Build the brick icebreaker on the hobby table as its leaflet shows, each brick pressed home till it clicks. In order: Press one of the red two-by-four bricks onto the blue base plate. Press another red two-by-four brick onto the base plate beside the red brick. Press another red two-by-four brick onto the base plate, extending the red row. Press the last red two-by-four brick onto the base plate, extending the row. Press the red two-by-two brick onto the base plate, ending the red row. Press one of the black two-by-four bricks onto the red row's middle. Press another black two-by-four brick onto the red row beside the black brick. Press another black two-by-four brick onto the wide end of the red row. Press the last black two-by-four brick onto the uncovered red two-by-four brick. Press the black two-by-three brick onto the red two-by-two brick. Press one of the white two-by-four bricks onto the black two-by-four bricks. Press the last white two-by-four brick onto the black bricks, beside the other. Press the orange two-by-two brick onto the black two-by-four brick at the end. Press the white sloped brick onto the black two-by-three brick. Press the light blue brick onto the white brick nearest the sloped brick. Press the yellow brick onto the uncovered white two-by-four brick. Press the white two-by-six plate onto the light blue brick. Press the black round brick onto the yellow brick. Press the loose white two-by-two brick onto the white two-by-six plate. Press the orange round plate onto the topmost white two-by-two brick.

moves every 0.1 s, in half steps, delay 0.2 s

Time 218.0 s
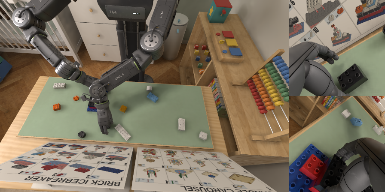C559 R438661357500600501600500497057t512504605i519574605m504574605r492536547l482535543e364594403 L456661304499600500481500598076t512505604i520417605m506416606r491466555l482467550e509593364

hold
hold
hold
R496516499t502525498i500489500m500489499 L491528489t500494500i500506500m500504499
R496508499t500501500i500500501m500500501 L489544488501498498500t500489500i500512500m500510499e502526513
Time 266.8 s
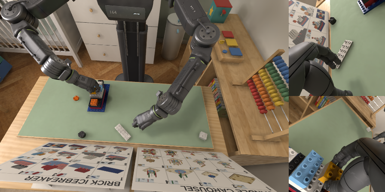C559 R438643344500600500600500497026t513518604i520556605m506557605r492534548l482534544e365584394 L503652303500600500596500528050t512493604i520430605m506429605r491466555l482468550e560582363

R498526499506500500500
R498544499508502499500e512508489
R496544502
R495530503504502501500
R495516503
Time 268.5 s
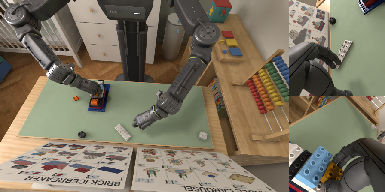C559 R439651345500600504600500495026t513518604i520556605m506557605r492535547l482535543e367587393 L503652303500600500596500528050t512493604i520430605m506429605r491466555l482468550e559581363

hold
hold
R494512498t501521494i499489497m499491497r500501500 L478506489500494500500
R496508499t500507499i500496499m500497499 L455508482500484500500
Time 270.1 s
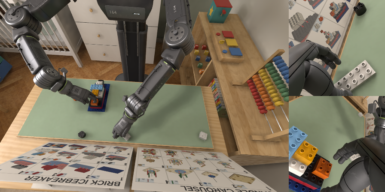C559 R431648326501600503597500476056t513505604i520573606m505574605r492534554l482533547e371587388 L477662296500600500571500570050t512493604i520430605m506429605r491466555l482468550e534579356

R461526410495528503500l500500501
R470520433496518502500l501500502
R482512459
R490508478499504502500
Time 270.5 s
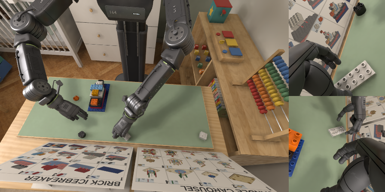C559 R424652310500600501591500459056t513505604i520574606m505574605r492533555l482533548e378589382 L477662296500600499571500570050t512493604i520430605m506429605r491466555l482468550e534579356

Rl500500501
hold
hold
hold
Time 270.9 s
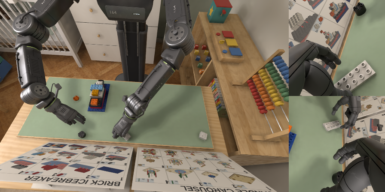C559 R423652308500600501590500457056t513505604i520574606m505574605r492533555l482533550e380589381 L477662296500600499571500570050t512493604i520430605m506429605r491466555l482468550e534579356

hold
hold
L500506494
hold
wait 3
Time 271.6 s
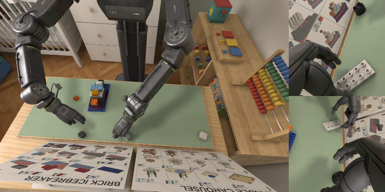C559 R423652308500600501590500457056t513505604i520574606m505574605r492533555l482533550e380589381 L477662296500600499571500570050t512493604i520430605m506430605r491466555l482468550e534579356

Lt500501501i499497501m499504499
Lt500507501i497491501m499516491
Lt500513500i495485499m499531473
Lt500515499i494486498m500528466
Lt500512498i495490497m501516468
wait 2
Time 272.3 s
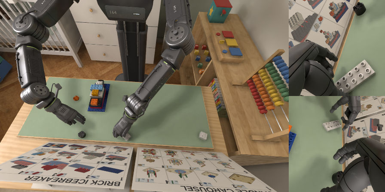C559 R423652308500600501590500457056t513505604i520574606m505574605r492533555l482533550e380589381 L477662296500600499571500570057t512507604i515413605m505461575r491466555l482468550e534579356

Lm500500497
Lm500500499
hold
hold
L496522492t500498501i500505502e519514506
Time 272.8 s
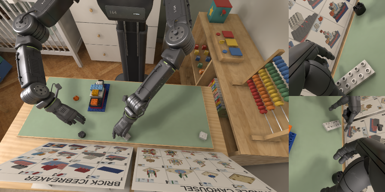C559 R423652308500600501590500457056t513505604i520574606m505574605r492533555l482533550e380589381 L477662296500600499571500570061t512511603i513411603m505463563r491466555l482468550e534579356

L495540493500498500500t500493501i500512497e515534510
L497554495t501490499i500517490
L498554493t500488494i500514487
L499544492i500509490
L498532490i500503496
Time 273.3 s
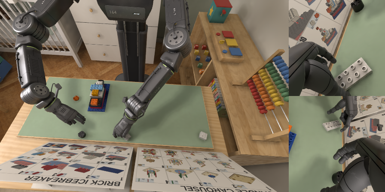C559 R423652308500600501590500457056t513505604i520574606m505574605r492533555l482533550e380589381 L477668296500600500571500571046t512504603i513427598m505463563r491466555l482468550e533587358

L496524492i501503499
L498528493
Lt501492489i500501500
L499524489499500502500t502489493
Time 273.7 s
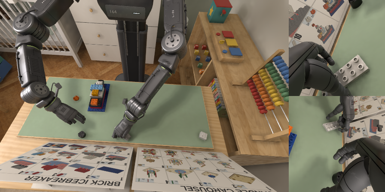C559 R423652309500600500590500457056t513505604i520574606m505574605r492533555l482533550e380589381 L477669296500600500571500571040t512501604i513432592m505463563r491466555l482468550e531589359

hold
Lt501494497
Lt500498500i500502500
Lt501495500i501506498m500500498r500500499l500499499
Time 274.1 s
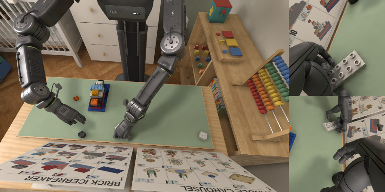C559 R424653308500600501590501457056t513505604i520574606m505574605r492533555l482533550e380589381 L477672296501600501571499571031t512492592i513433592m505463563r491466555l482468550e530590360

Lt501491499i502510497m500500497r500500497l501500498
Lt501490498i501509497l501500498
Lt501491498i501507499m500500497l501500498
Lt500496499i500503501r500500498l501500498
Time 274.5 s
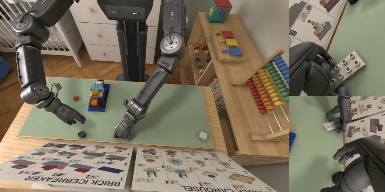C559 R423652308500600501590500457056t513505604i520574606m505574605r492533555l482533550e380589381 L477672296500600500571500571021t513485591i514441589m505463560r491466553l482467549e530591360

Lm500500497r500500498
Lt501495499i501505500r500500498l500500498
Lt501495499i501506499m500500497r500500498l500500498
Lr500500498
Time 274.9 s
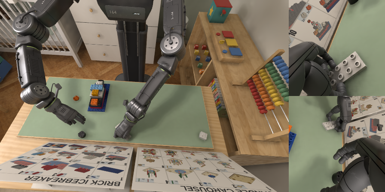C559 R423652308500600501590500457056t513505604i520574606m505574605r492533555l482533550e380589381 L477672296500600500571500571017t513483590i514442590m505463558r492466551l483467547e531591360

hold
R496506492500502500500 L496506492m500500498r500499498l500499499
R501512472500510500500 L496502492
R506522450500522500500 L495494493
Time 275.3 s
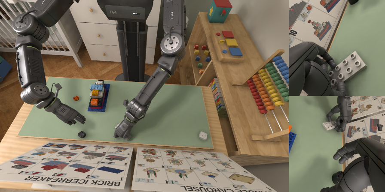C559 R423652308500600501590500457056t513505604i520574606m505574605r492533555l482533550e380589381 L477672296500600500571500571016t514482591i515442591m505463555r492466549l482467545e531590360

R511536431500540500500 L493470499
R511546425500554500500 L487448512501498498500t499496498i501507497m500499499r500499499l500499499e554438483
R510546432499552502500 L469434539503490500500e561432484
R507538446497540500500 L452436566504480498500e554442488
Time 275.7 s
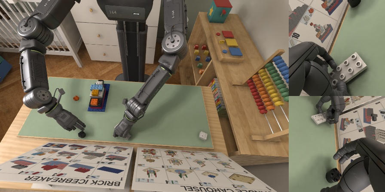C559 R425657299500600501580501440056t513505604i520574606m505574605r492533555l482533550e388591377 L476667297500600500570500571016t514482591i514442591m505463553r492465548l482466544e533585358

R502528460497524500500 L431440591505468497500
R499518476499512502500 L418446606505456497500
R497512485 L411450614505446497500
L410454618505440497500e466500497
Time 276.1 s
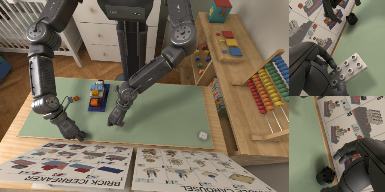C559 R427661293500600500568500427056t513505604i520574606m505574605r492533555l482533550e394593374 L468657310502600502561497580017t514481591i514442591m505462553r492465547l482465543e538579356

L408458621507440498500e440494496
L408460624508442496500e420484498
L409468622508448496500e408482503
L415476619507456498500e399472508
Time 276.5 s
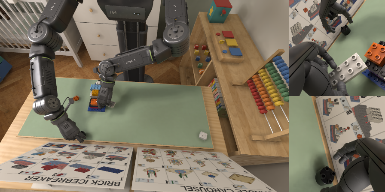C559 R427662292500600500567501426056t513505604i520574606m505574605r492533555l482533550e395593374 L453649331501600506530494595017t514481591i514442591m505462553r492465547l482465543e530578356

L431498594504468498500e414476511
L454524561504480498500
R496506492 L475534529
L489526509
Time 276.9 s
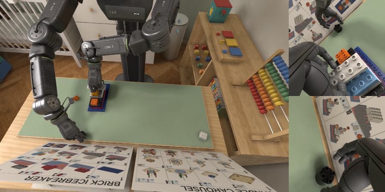C559 R426662292500600500567500426056t513505604i520574606m505574605r492533555l482533550e395593374 L439646352500600509504491599017t514481591i514442591m505462553r492465547l482465543e509575358

hold
hold
hold
Lt499497499i501507496r500499499
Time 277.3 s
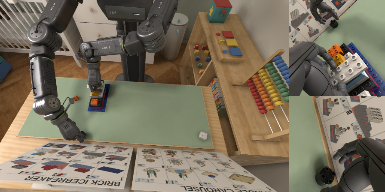C559 R427662292499600500567501426056t513505604i520574606m505574605r492533555l482533550e395593374 L439649353500599511502489599017t514481591i514442591m505462553r492465547l482465543e507577359

hold
hold
L495504496
hold
hold
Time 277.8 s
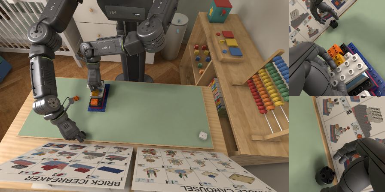C559 R427662292499600500567501426056t513505604i520574606m505574605r492533555l482533550e395593374 L439649353500599511502489599017t513482592i514443590m505462553r492464547l482465543e507577359

hold
hold
L497504497499496507500
L497504497498494512500e534514494
L497508497498494512500
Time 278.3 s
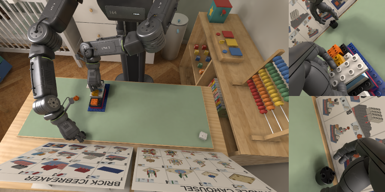C559 R427662292499600500567501426056t513505604i520574606m505574605r492533555l482533550e395593374 L438649353500599511502489599017t513482592i514443590m505462553r492464547l482465543e507577359

L498510499
L497510497
L496508499
L495508496
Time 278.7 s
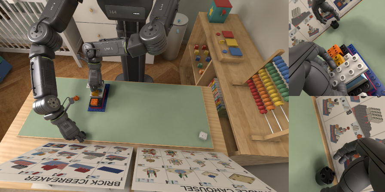C559 R427662292499600500567501426056t513505604i520574606m505574605r492533555l482533550e395593374 L438649353494599509500490600017t513482592i514443590m505462553r492464547l482465543e509580359

L494506495
L497506495
L500506494
L498506496
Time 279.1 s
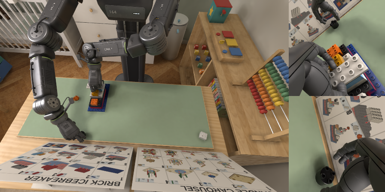C559 R427662292499600500567501426056t513505604i520574606m505574605r492533555l482533550e395593374 L438650353494599509500491600017t513482592i514443590m505462553r492464547l482465543e509580359

hold
L497508497
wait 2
Lt500498499i501503499
L494506498t500500501i500501500
Lt500501500i500499500
L494502498t500502500i500498500
L494494498t500503500i500497500
L494486500498500499500t499504500i499497500e511474491
L497484513490504494500t500504499i499494501m500501504r500501501l500501503e480442493
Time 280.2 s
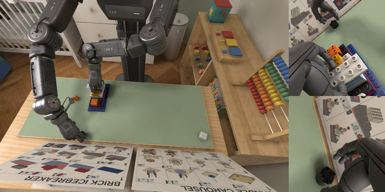C559 R427662292499600500567501426056t513505604i520574606m505574605r492533555l482533550e395593374 L438650353494599510500490600018t513483592i515442590m505462553r492464547l482465543e509581359

L498488527482506487500t500502499m500500505r500502505e456416499
L500496534482506487500i499496501m500500505r500501504l501502503e451422505
L501506533m500500505r500501506l501501504e465450507
L500518521m500501504e490484502
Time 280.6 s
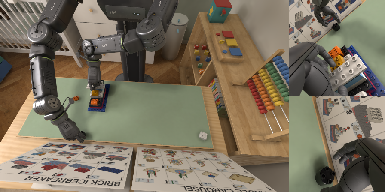C559 R427662292499600500567501426056t513505604i520574606m505574605r492533555l482533550e395593374 L438647356498600503502497600026t513488591i514436591m505463556r492466549l482466546e502570360

L499526510m500501504r500500504e503508500
L499530502l500500501e506520500
L497530497l500500501e513520498
L496534499e508522499
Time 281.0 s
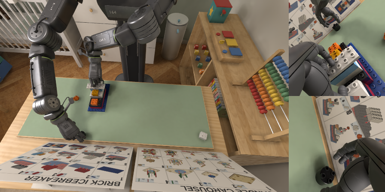C559 R427662292499600500567501426056t513505604i520574606m505574605r492533555l482533550e395593374 L439649360500600500503500600025t513488591i513435591m505463562r492466555l482467549e500570361

L496538499i499499503e511526499
L496534499
L496530499i499498506
Li499498507
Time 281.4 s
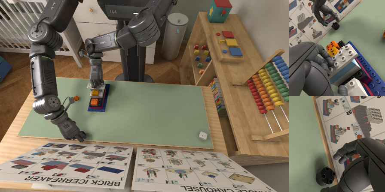C559 R427661293499600500567500426056t513505604i520574606m505574605r492533555l482533550e395593374 L439651359499600498502502600025t513488591i514435587m505464562r492466555l482467550e500573361

L496530499507500498500i499498508
hold
R495510488t500503500i500498500m500497500 Li498497509
R495528485t500509500i500493500m500492500
R496546483t500512500i500489500m500488500 Li498496509
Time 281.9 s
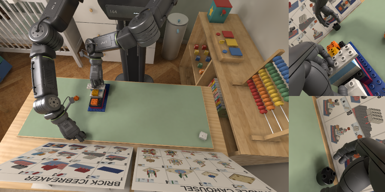C559 R427661293499600500567500426056t513505604i520574606m505574605r492533555l482533550e395593373 L439651359499600496502504600025t513488591i514436587m505464562r492466555l482467550e499573361

R496546483t500511500i500489500m500488500 Li498497509
Rt500510500i500488500m500488500
Rt500509500i500494500m500495500
R493510484t500499500i500494500m501500500
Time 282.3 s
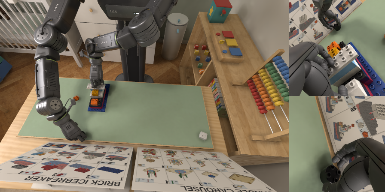C559 R427666293500600500567500426035t513515605i520564606m505563605r492533555l482533550e400596373 L439651359499600496502504600025t513488591i514436589m505464562r492466555l482467550e500573361

Rt501508498i499496499m500495498l500500499
Rt501518494i499491497m500490496r500500498l500500498
Rt502520494
Rt501520494i499490497m499489496r500500497l501500498 L496530502i498495508
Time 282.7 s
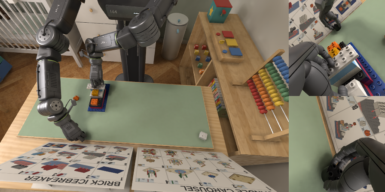C559 R427667292499600500567500426026t513519605i520557606m505558605r492533555l482533550e401596373 L439651359499600496502504600025t513488591i514436589m505464562r492466555l482467550e500573361

R493510486l501500498 L496516502504502498500e507486495
R495506488r500500498 L494500500501502498500e498468496
R496484499500498500500r500500498l500500498 L496490499i499495507e498458496
R501462517500492500500 L498484496503500500500e509458492
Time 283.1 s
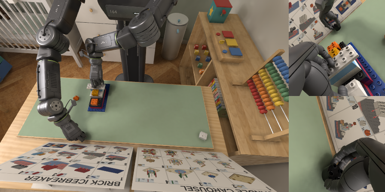C559 R427667292499600500567500426025t513520604i520557605m505558605r492533552l483533547e401596373 L439651359499600496502504600025t513488591i514436590m505464562r492466555l482467550e499573361

R509444557501478498500t502521494i498489497m500488496r500500498l500500498 L512472489i499495502e524456487
R519438595501460498500t502524493i498488497m500487496r499500498 L534464482503496500500i500498499e544450479
R524438623501444498500t502526491i498487496m500486495l500501498 L572474464501490498500i500502496
R528442634501432498500t502528490i498486496r500501498e408458553 L604492449501484498500i501503495
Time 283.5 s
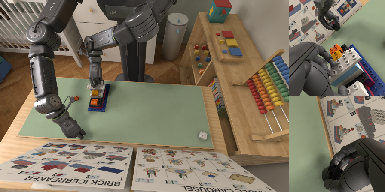C559 R427661296499600500570500429024t513520604i520556605m504558605r492533550l482533545e390593376 L439647359499600496502504600027t513488591i512432597m505464562r492466555l482467550e499567361

R528446634503426497500r500501499e425462549 L627510437501478498500e612474470
R528448634504426498500r500501499l500501499 L636520432503474500500e610466478
R525452629504432498500 L638522431503470500500e607466486
R522458619504442498500 L636524432501466498500e607474491
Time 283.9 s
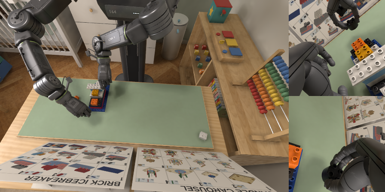C559 R433649321499600499593500464024t513520604i520555605m504557605r492534548l482534544e371585387 L458644350499600496492504600026t513488591i513434592m505464562r492466555l482467550e517560355

R518472594503460497500 L638524433501464498500e612486498
R512492566503476497500m500485494r500501500 L638526433501462498500e612492504
R506504534 L638524431501462498500e610496509
R501506511503494500500 L638524431501460498500e615504516
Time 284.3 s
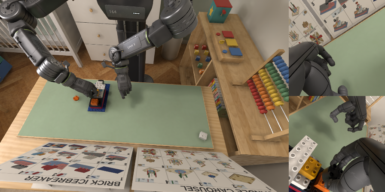C559 R437641340500600499600500493024t512520604i520556605m504557605r492534548l482535543e366582392 L480647340499600497475502597026t513488591i513434591m505464562r492466555l482467550e529557354

L638524431501458498500e608508521
Rr500501499 L638524433501458498500e604508526
L639522432501458498500e590508527
L639522432501460498500e595518533
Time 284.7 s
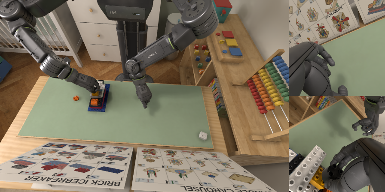C559 R438641344500600500600500498024t512520604i520556605m504557605r492535548l482535543e365582393 L507651326500600498450501586026t513488591i513434591m505464562r492466555l482467550e550559357

L639524432500460500500e589526534
Re501500498 L639524432500462500500e587538540
L638522431498462499500e574540539
L639524432500464497500e563548537
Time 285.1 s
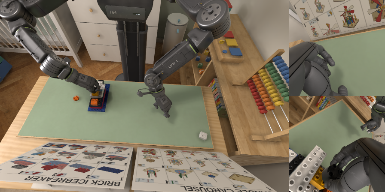C559 R438641344500600500600500498024t512520604i520556605m504557605r492536547l482535543e365582393 L529654316500600500432500574026t513488591i513434591m505464562r492466555l482467550e560562360

L639524432500466497500
L639522432500470500500e538542530
L635520434500474500500
L626520439498478499500
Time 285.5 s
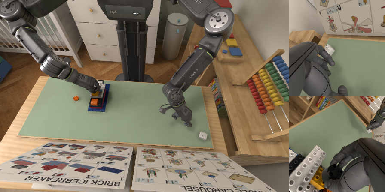C559 R438641344500600500600500498024t512520604i520556605m504557605r492536547l482535543e365582394 L554658305500600500418500557026t513488591i513434591m505464562r492466555l482467550e568570365

L601518449498484499500
L572514461498488499500
L539508476
hold
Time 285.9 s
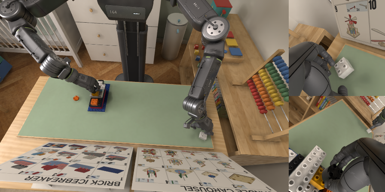C559 R438641344500600500600500498024t512520604i520556605m504557605r492536547l482535543e365582394 L576661294499600501410499544026t513487591i513434591m505464562r492466555l482467550e568577366

hold
hold
hold
hold
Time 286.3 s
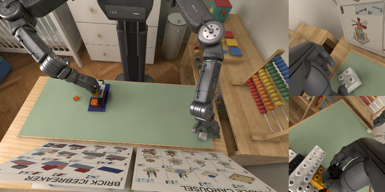C559 R438641344500600500600500498024t512520604i520555605m504557605r492536547l482535543e365582394 L581662292500600500409500542026t513488591i513434591m505464562r492466555l482467550e566580365

hold
L498504493
hold
hold
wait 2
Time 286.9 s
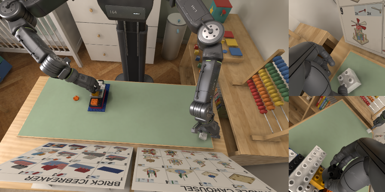C559 R438641344500600500600500498024t512520604i520555605m504557605r492536547l482535543e365582394 L581662291500600500409500542026t513488591i513434591m505464562r492466555l482467550e565580365

R496514502501504498500
R496522505503506497500
R496524505
R496520502
R497514500
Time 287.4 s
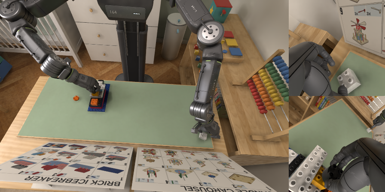C559 R438643345501600501600499496024t512520604i520555605m504557605r492536547l482535543e365583395 L581662291500600500409500542026t513488591i513434591m505464562r492466555l482467550e565580365

R497510497
R496508499
R493506499
R496506502
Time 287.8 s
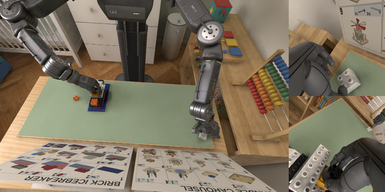C559 R438645346501600501600499495024t512520604i520555605m504557605r492536547l482535543e365584395 L581662291500600500409500542026t513488591i513434591m505464562r492466555l482467550e565580365

R499504502
R501504498
R502504494 L500502497
R499506492
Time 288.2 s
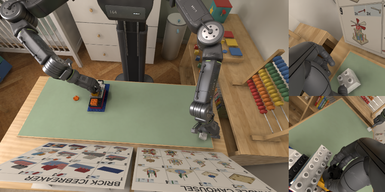C559 R438645346501600501600499495024t512520604i520555605m504557605r492536547l482535543e364584395 L581662291500600500409500542026t513488591i513434591m505464562r492466555l482467550e565580365

R496506492
R494506495
R494508498
R496512499
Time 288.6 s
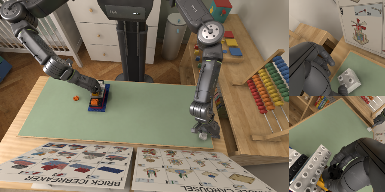C559 R439645346501600501600499495024t512520604i520555605m504557605r492536547l482535543e365584395 L581662292500600500409500542026t513488591i513434591m505464562r492466555l482467550e565580365

R496518499
R495522496
R495524496
R495522496
